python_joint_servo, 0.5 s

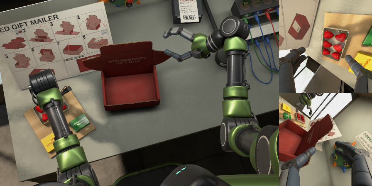R joints 18 11 86 46 -111 -47, 573 -161 1050, 45 86 -24, 61 -11 78, 49, tips 0 -34 145, 12 33 146, -12 32 147. L joints 8 9 85 -5 -112 16, 522 324 901, 31 31 -90, -87 -30 -40, 104, tips 0 61 145, 12 -60 147, -12 -60 147. Torso joints 772. Base. Camera 88 78 2168, 29 -8 -95, -27 -96 0
right.servo_j([0.311, 0.197, 1.502, 0.806, -1.929, -0.828])
right.gripper.move(0.049)
right.move_thumb(0.000, -0.034, 0.145)
right.move_index(0.012, 0.033, 0.146)
right.move_middle(-0.012, 0.032, 0.147)
left.servo_j([0.131, 0.148, 1.481, -0.086, -1.947, 0.288])
left.gripper.move(0.104)
left.move_thumb(0.000, 0.061, 0.145)
left.move_index(0.012, -0.060, 0.147)
left.move_middle(-0.012, -0.060, 0.147)
torso.move(0.772)
base.move(0.000, 0.000, 0.000)

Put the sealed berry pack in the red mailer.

right.servo_j([0.311, 0.196, 1.505, 0.807, -1.929, -0.828])
right.move_thumb(0.000, -0.033, 0.145)
right.move_middle(-0.012, 0.033, 0.147)
left.servo_j([0.147, 0.456, 0.848, -0.069, -1.954, 0.276])
